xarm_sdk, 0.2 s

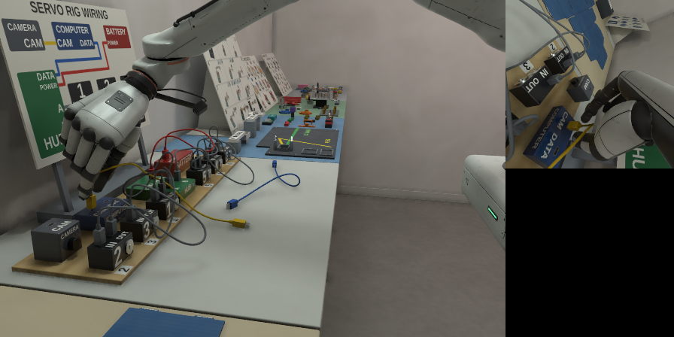R 863 88 89, 48 3 -88, -1 100 3, 3, tips 30 46 177, 30 87 178, 8 53 98, -14 52 85, -30 52 79. Base. Camera 402 775 344, 21 -94 -28, -98 -22 1
arm.set_servo_cartesian([863.4, 88.3, 88.5, 177.9, 28.9, 179.7])
arm.set_gripper_position(19)
arm.move_thumb(29.7, 45.6, 176.9)
arm.move_index(30.2, 87.4, 178.4)
arm.move_middle(7.9, 52.5, 97.7)
arm.move_ring(-13.9, 52.2, 85.1)
arm.move_little(-30.0, 52.2, 79.4)
base.move(0.0, 0.0, 0.0)

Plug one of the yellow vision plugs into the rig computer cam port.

arm.set_servo_cartesian([863.7, 88.3, 88.7, 177.9, 28.9, 179.7])
arm.set_gripper_position(0)
arm.move_thumb(29.7, 58.1, 175.9)
arm.move_index(30.2, 78.9, 176.4)
arm.move_middle(7.9, 52.6, 97.7)
arm.move_ring(-14.0, 51.5, 85.7)
arm.move_little(-29.1, 52.3, 79.4)
